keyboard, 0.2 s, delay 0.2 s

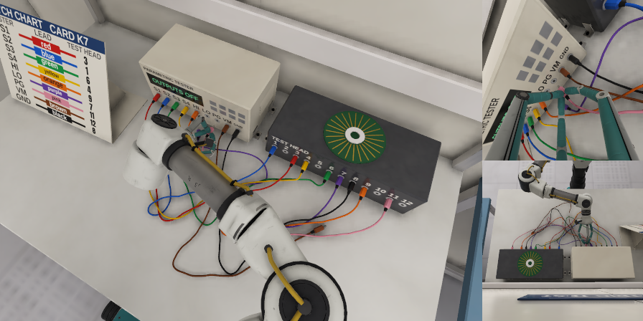R -101 665 427, 28 67 69, -26 74 -62, 4, tips 0 -4 197, 11 5 199, -9 2 199. Base. Camera 724, 0 89 45, 100 0 0

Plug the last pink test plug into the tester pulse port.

> d2 f1 w4 x4
